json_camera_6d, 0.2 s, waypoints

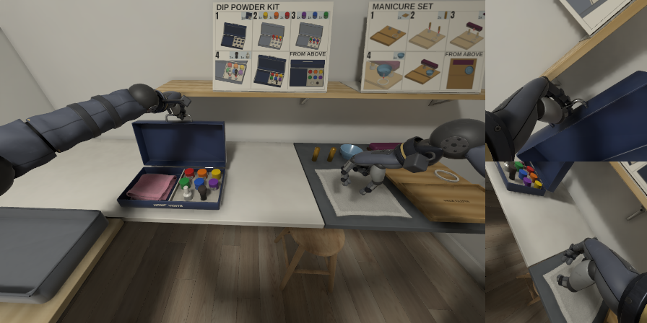R 324 69 488, 0 81 59, -54 -50 68, 30, tips 15 24 124, 24 69 126, 7 69 126, -10 40 66, -21 39 59. L -238 -181 664, 2 40 92, -4 92 -40, 0, tips 15 -39 124, 21 -52 126, 4 -53 125, -13 -55 122, -28 -51 110. Base. Head -4 36. Camera 497, 0 -81 -59
{"right": {"position": [0.324, 0.069, 0.488], "rotation": [-0.841, 0.319, -0.438, -0.542, -0.498, 0.677], "gripper": 0.030, "thumb": [0.015, 0.024, 0.124], "index": [0.024, 0.069, 0.126], "middle": [0.007, 0.069, 0.126], "ring": [-0.010, 0.040, 0.066], "little": [-0.021, 0.039, 0.059]}, "left": {"position": [-0.238, -0.181, 0.664], "rotation": [0.999, 0.028, -0.030, -0.038, 0.916, -0.400], "gripper": 0.000, "thumb": [0.015, -0.039, 0.124], "index": [0.021, -0.052, 0.126], "middle": [0.004, -0.053, 0.125], "ring": [-0.013, -0.055, 0.122], "little": [-0.028, -0.051, 0.110]}, "base": [0.000, 0.000, 0.000], "head": [-0.069, 0.634]}

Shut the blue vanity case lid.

{"right": {"position": [0.324, 0.069, 0.487], "rotation": [-0.841, 0.319, -0.437, -0.542, -0.498, 0.677], "gripper": 0.030, "thumb": [0.015, 0.024, 0.124], "index": [0.024, 0.069, 0.126], "middle": [0.007, 0.070, 0.126], "ring": [-0.010, 0.040, 0.066], "little": [-0.021, 0.040, 0.059]}, "left": {"position": [-0.239, -0.172, 0.644], "rotation": [0.999, 0.026, -0.029, -0.036, 0.919, -0.393], "gripper": 0.000, "thumb": [0.017, -0.057, 0.118], "index": [0.020, -0.042, 0.122], "middle": [0.004, -0.051, 0.124], "ring": [-0.012, -0.053, 0.121], "little": [-0.028, -0.050, 0.109]}, "base": [0.000, 0.000, 0.000], "head": [-0.070, 0.634]}
